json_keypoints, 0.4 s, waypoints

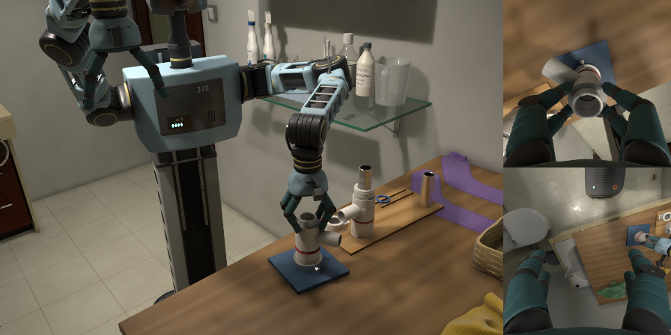R 504 -200 467, 0 0 -100, 0 100 0, 112, tips 19 -66 131, 19 66 131, -19 66 131, -19 -66 131. L 560 138 132, 0 0 -100, -22 -97 0, 38, tips 19 27 130, 19 -27 131, -19 -26 131, -19 27 131. Base. Camera 1313 -256 680, -85 30 -43, 36 93 -6
{"right": {"points": [504.1, -199.7, 586.9, 503.9, -265.6, 466.9, 503.9, -133.9, 466.9], "thumb": [18.6, -65.9, 131.2], "index": [18.6, 65.7, 131.2], "middle": [-18.6, 65.7, 131.2], "ring": [-18.6, -65.7, 131.2]}, "left": {"points": [559.8, 138.0, 251.8, 553.7, 109.7, 131.8, 566.6, 165.8, 131.7], "thumb": [18.8, 27.1, 130.2], "index": [18.6, -26.7, 130.8], "middle": [-18.6, -26.2, 130.7], "ring": [-18.6, 26.6, 130.7]}, "base": [0.0, 0.0, 0.000]}

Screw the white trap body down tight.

{"right": {"points": [504.1, -199.8, 586.9, 503.8, -265.6, 466.9, 503.8, -133.9, 466.9]}, "left": {"points": [560.3, 138.1, 252.1, 539.7, 133.9, 132.1, 581.1, 141.5, 132.1], "thumb": [18.5, 12.4, 126.1], "index": [19.1, -1.8, 122.3], "middle": [-18.1, -1.7, 122.2], "ring": [-18.1, 1.5, 121.7]}, "base": [0.1, 0.0, 0.000]}
